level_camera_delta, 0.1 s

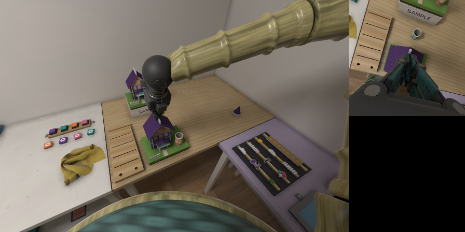R -75 382 401, -14 94 31, 90 -1 43, 3. Base. Head 5 45. Camera 621, 0 70 71, 100 0 0

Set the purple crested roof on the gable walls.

R500500501501500501497 B500500500
